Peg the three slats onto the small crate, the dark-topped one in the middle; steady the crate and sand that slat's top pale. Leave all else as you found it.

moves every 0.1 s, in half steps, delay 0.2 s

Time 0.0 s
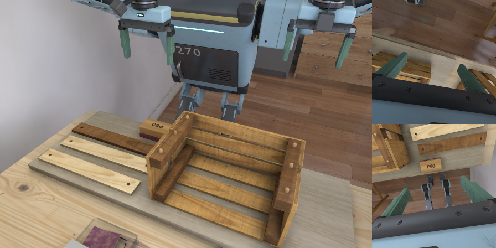C536 R479569417500600499406501534110e413528457 L580566407500600500594500466110e647524442

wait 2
L501500498
L504500498500500503500
L508500496e508510506
L510500493499502504500e509510509
L511502491500502507500e513516509
L514502490501502508500e514522508
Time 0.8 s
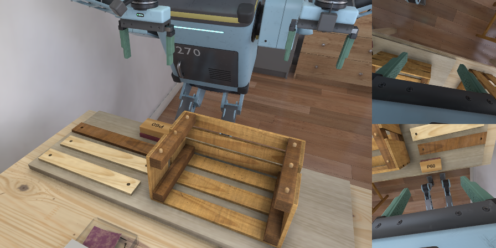C536 R479569417500600499406501534110e413528457 L581566406499600501594502466110e649526443

L515504489500504510500e516526509
L517504487500504510500e516528509
L517506487499506512500e515534506
L515508486499508512500e516538504
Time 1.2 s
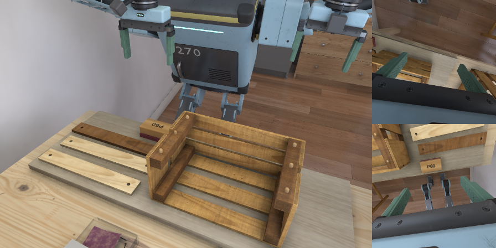C536 R479569417500600499406501534110e413528457 L584567404491600501593508464110e652532445

L514510483501510513500e515538503
L513514482500510514500e515544503
L508516481498512516500e513548499
L505518479498516516500e509552491
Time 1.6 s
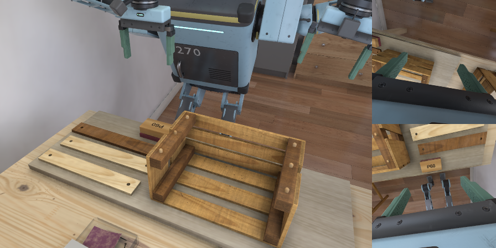C536 R479569417500600499406501534110e413528457 L588569401482598502589518458110e655541446

L501520478500518514500e505550486
L495520479500520514500e500550480
L489520477497522515500e496546475
L482522477497526515500e491548471
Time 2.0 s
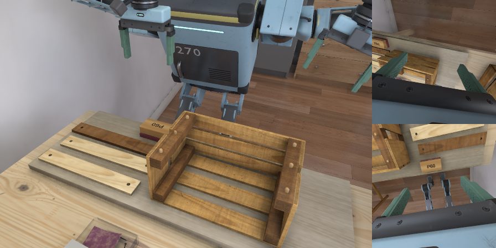C536 R479569417500600499406501534110e413528457 L589573396470595504580528447110e656552443

L475522477495528514500e487546463
Re500500500 L467522477495530511500e482540460
L463518476493532510500e475532455
L456514476493536510500e470528449
